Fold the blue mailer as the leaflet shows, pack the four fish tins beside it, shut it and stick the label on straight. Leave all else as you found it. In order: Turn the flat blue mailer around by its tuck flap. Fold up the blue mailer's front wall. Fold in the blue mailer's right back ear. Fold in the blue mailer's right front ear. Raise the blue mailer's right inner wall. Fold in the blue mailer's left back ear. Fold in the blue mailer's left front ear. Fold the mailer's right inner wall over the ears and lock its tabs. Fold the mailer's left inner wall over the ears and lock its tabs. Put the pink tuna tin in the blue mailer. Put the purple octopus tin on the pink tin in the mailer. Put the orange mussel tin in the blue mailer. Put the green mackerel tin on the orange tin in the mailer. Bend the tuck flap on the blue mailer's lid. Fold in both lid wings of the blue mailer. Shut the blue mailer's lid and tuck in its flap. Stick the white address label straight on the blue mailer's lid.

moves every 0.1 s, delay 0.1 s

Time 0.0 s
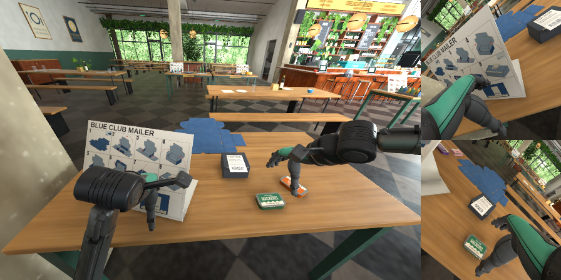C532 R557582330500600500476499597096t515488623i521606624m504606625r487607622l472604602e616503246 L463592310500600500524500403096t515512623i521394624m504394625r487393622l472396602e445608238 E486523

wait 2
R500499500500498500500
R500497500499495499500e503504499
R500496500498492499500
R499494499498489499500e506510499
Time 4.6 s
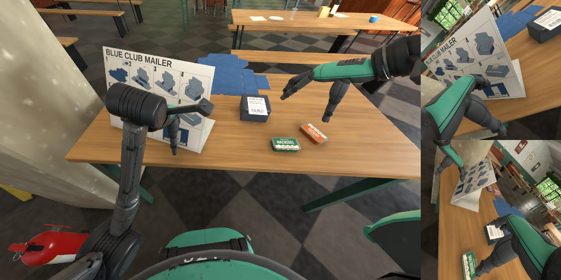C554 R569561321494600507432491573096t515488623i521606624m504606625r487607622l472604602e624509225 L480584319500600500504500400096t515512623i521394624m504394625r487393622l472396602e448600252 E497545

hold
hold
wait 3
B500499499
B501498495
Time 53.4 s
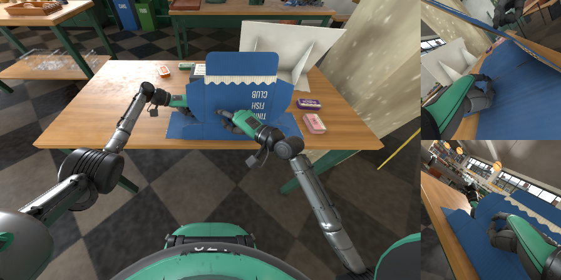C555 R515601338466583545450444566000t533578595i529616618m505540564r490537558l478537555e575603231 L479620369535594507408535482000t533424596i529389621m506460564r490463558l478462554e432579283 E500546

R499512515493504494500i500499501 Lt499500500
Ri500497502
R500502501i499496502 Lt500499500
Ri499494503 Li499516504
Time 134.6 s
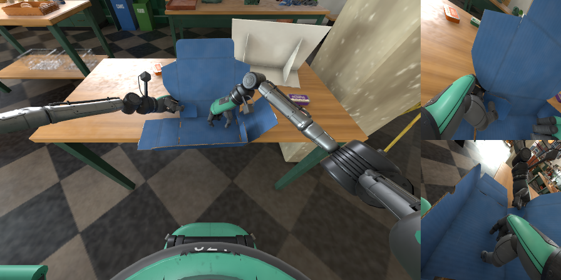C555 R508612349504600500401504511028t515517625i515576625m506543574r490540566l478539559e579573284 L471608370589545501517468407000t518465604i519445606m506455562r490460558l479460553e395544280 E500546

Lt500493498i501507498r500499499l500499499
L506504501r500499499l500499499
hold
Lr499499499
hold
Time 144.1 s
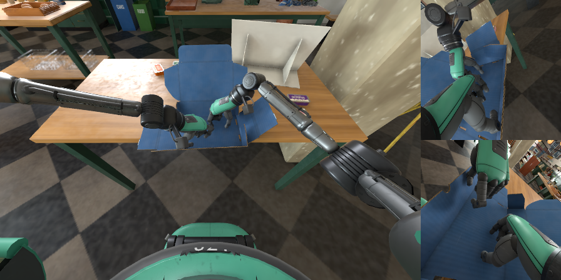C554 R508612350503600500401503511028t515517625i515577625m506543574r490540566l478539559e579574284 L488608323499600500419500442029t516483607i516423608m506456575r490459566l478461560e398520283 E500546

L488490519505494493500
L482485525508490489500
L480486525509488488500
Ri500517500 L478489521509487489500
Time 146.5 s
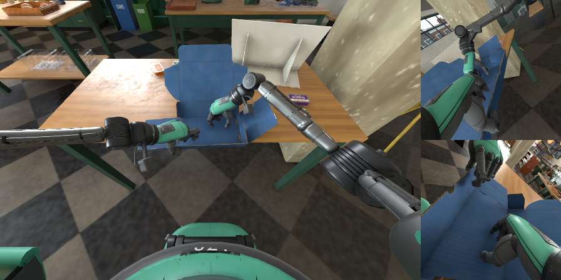C555 R508612349503600500401503511028t515517625i515577625m506543574r490540566l478539559e579574284 L478605320521597515420526445029t516484607i516423608m506456575r490459566l478461560e380531264 E500546

L490492491
L479491480t500499499e482505464
L466490485e479507453
L457489495e482509449
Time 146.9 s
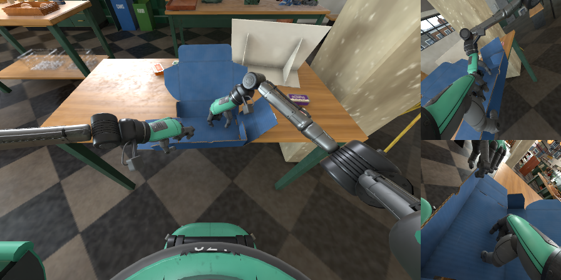C555 R508612349503600500401503511028t515517625i515577625m506543574r490540566l478539559e579574284 L473601316521597515420526445028t516483607i516423608m506456575r490459566l478461560e377530258 E500546

L455489499
L455489499
L455489499
L464491499
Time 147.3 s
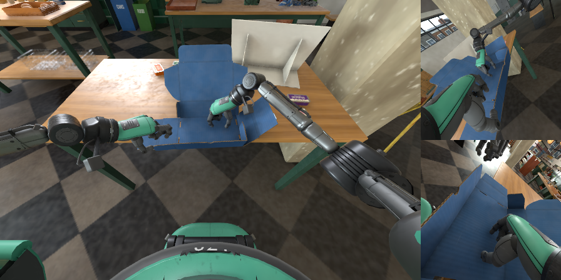C555 R508612350503600500401503511028t515517625i515577625m506543574r490540566l478539559e579574284 L454596314522596515420526446028t516483606i516423608m506456575r490459566l478461560e371535233 E500546

L480496501
hold
L499502503
hold
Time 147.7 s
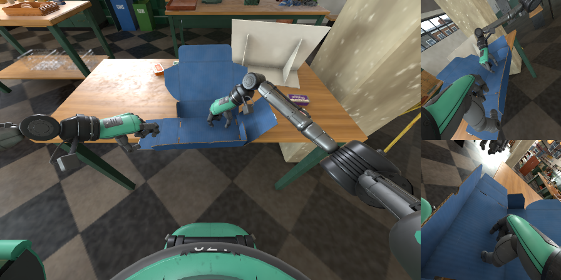C555 R508612349503600500401503511028t515517625i515577625m506543574r490540566l478539559e579574284 L449594313522597515420526446028t516483606i516423608m506456575r490459566l478461560e371536229 E500546

L499503502499499500500
L502509504500492500500
L507515507500485500500
L510518507501482499500
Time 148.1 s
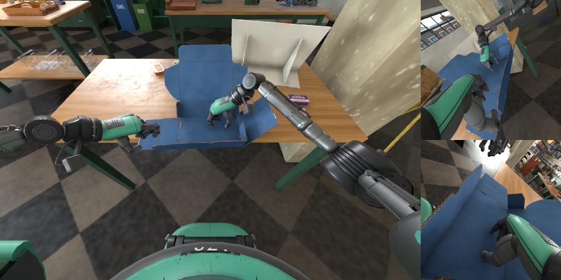C555 R508612350503600500401503511028t515517625i515577625m506543574r490540566l478539559e579574284 L450597314520597517426526438028t516483606i516423608m506456575r490459566l478461560e371536230 E500546

L510516507501483498500
L509515506501485498500
L513515507501487499500
L521517508501489499500
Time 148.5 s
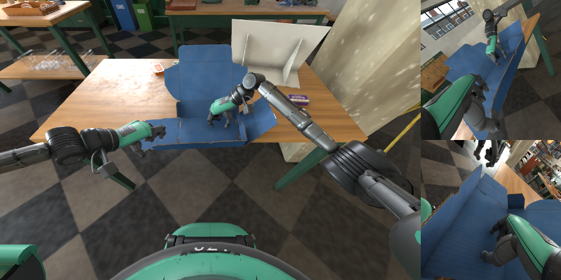C555 R508612350503600500401503511028t515517625i515577625m506543574r490540566l478539559e579574284 L453603316518596521440528425028t516483606i516423608m506456575r490459566l478461560e371535234 E500546

L522513513502492499500
L509503523503495498500
L495494532503497498500
Ri499516501 L495489536504498497500
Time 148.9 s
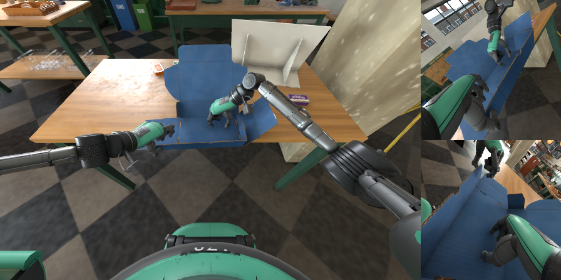C555 R508612349503600500401503511028t515517625i515577625m506543574r490540566l478539559e579574283 L458605324517595526448531420028t517483606i516423608m506456575r490459566l478461560e373535247 E500546

L504489536504499497500t499501500
L515491533504501497500
L522492528502502498500
L529494522501503499500
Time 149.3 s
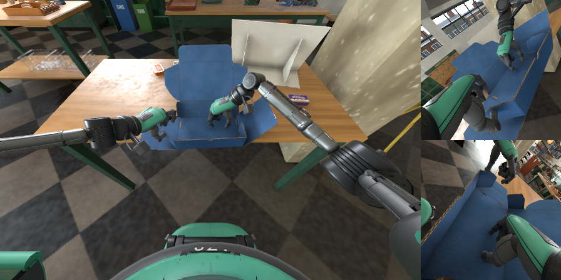C554 R508612350503600500401503511028t515517625i515576626m506543574r490540566l478539559e579574284 L463601336520593531449537422029t516484607i516423608m506456575r490459566l478461560e377535257 E500546

Ri500517499 L532497515498505501500e518492535
L533502505494509505500
L531504496491512508500
L528506489490513509500
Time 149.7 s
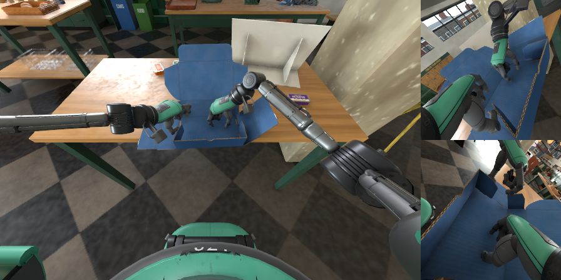C555 R508612349503600500401503511028t515517625i515577625m506543574r490540566l478539559e579573283 L476601337518596522438529427029t515483607i516423608m506456575r490459566l478461560e385528270 E500546

Ri499517500 L524507486490513509500e524471525
L521509483490513509500t501500500e526475523
L518511480491512510500e525481520
L516515476491511511500e518494516
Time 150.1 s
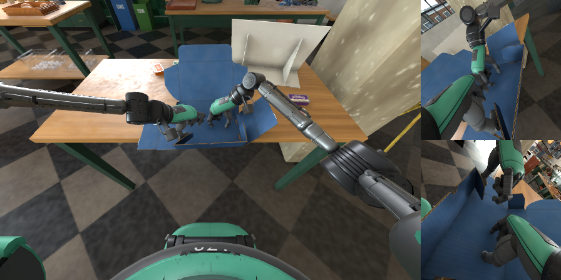C555 R508612349503600500401503511028t515517625i515577625m506543574r490540566l478539559e579573284 L484604330508599507424511436029t516483607i516423608m506456575r490459566l478461560e394518280 E500546

L513514478492508509500e513503512
L507511486495505505500e507505507
Le502502502
L499502501499500500500
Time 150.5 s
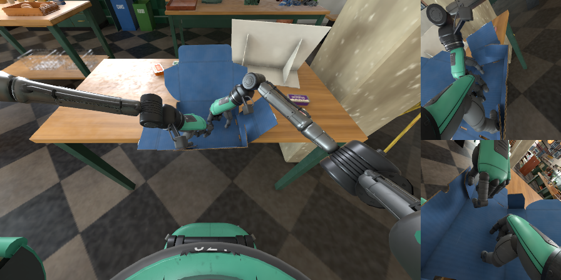C554 R508612350503600500401503511028t515517625i515577625m506543574r490540566l478539559e579574284 L488608323500600500418500443029t516483607i516423608m506456575r490459566l478461560e398520283 E500546

hold
Lt501499500
hold
hold
Ri500516501 Lt501500500
